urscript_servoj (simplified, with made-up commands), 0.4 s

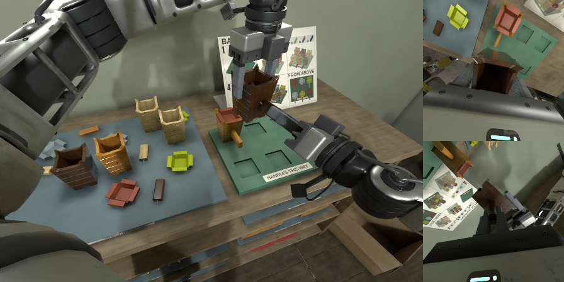R joints 68 39 -90 118 -29 -23 -50, 461 59 1096, 55 84 -1, -72 47 52, 13. L joints 98 27 -81 79 -86 103 -70, 506 129 1116, 0 0 -100, 84 -55 0, 71. Torso joints 463. Base. Head 26 45. Camera 113 36 1338, 63 32 -71, 45 -90 0
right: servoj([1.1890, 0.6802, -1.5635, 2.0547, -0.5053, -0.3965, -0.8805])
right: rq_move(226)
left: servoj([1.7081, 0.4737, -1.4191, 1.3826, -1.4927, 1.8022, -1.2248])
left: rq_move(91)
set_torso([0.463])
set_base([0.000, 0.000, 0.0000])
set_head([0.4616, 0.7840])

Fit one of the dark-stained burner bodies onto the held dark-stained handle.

right: servoj([0.9714, 0.6529, -1.3181, 2.0550, -0.1641, -0.3458, -0.4178])
right: rq_move(255)
left: servoj([1.7084, 0.4723, -1.4191, 1.3846, -1.4917, 1.8016, -1.2216])
left: rq_move(114)
set_base([0.000, 0.000, -0.0001])
